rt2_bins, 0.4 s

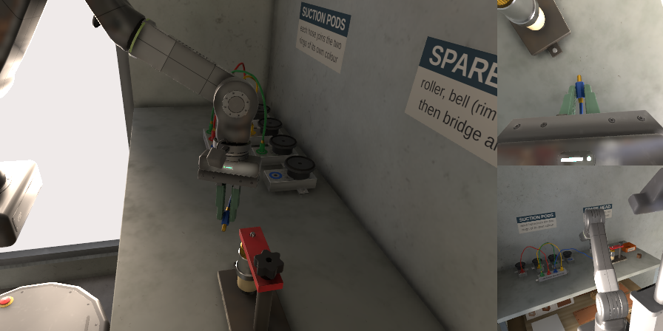R 613 -266 59, -7 -16 -99, -91 41 0, 14. Base. Camera 497 -794 483, 24 83 -50, 97 -25 6

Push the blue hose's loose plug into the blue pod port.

0 155 158 133 175 107 99 255 128 128 128
